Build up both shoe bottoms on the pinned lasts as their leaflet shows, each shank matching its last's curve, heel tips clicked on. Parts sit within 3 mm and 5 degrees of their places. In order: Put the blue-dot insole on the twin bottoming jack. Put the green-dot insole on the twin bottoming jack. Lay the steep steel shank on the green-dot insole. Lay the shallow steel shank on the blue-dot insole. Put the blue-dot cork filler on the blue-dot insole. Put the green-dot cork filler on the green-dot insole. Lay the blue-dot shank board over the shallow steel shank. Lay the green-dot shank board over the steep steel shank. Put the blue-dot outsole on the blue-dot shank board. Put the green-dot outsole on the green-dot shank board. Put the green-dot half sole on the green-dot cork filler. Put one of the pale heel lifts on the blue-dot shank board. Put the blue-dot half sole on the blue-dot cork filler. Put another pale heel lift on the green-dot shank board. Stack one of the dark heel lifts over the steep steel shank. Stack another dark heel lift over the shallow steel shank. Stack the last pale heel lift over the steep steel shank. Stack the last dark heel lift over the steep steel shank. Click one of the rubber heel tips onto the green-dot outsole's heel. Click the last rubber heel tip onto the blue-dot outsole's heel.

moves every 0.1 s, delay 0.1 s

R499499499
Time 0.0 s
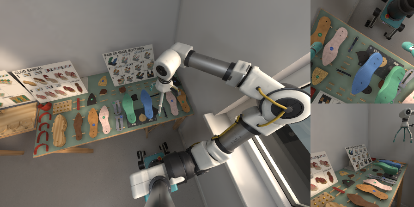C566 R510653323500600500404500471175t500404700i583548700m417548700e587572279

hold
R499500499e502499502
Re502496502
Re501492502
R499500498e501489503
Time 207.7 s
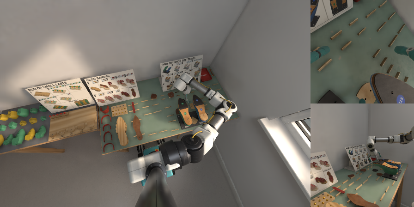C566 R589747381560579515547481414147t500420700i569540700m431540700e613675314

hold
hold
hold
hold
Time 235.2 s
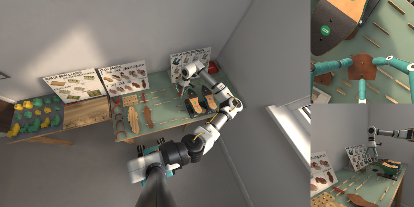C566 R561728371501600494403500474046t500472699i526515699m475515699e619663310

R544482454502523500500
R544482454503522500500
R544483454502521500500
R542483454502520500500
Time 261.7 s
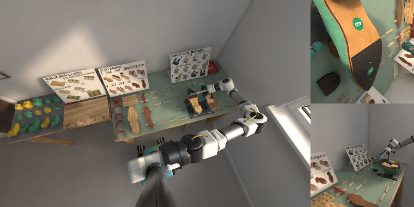C566 R586738377428569507444436553175t500404700i583548700m417548700e632654287

R484514503
R479521504
R481522504
R486520502
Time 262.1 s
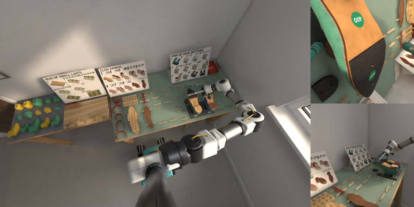C566 R580744378428569507444436552175t500404700i583548700m417548700e631657289

R491518500
R491512501500500500500
R488506503
R484502507
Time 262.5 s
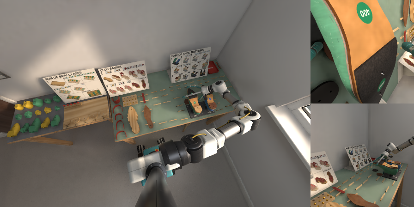C566 R577749380429570507443437553175t500404700i583548700m417548700e629660292

R482501510
R488494507
R498486501501500501500
R514478494
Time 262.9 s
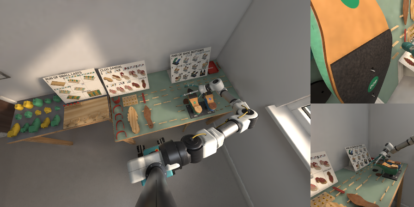C566 R573748382429570506443437553175t500404700i583548700m417548700e629661293

R526474490
R532476490
R529481491
R519488493
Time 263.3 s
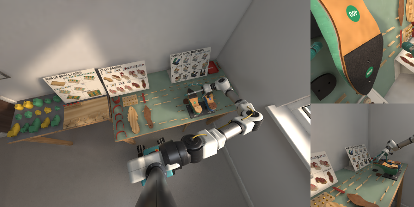C566 R583740379428570507444436553175t500404700i583548700m417548700e631656289

hold
R502497498
hold
R499498499
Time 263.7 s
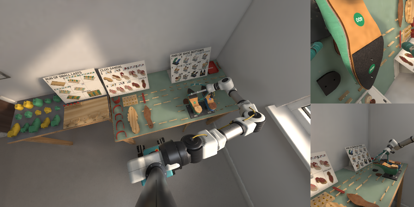C566 R586739379428569507444436553175t500404700i583548700m417548700e631656288

R499496499
R499483498
R499468498
R498455498501499500500
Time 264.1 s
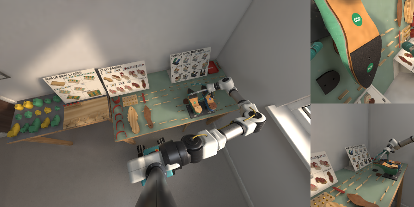C566 R586735378428569507444436553175t500404700i583548700m417548700e632654287

R497451498503497498500
R495462498511490492500
R494476498520482485500
R492488498526475480500
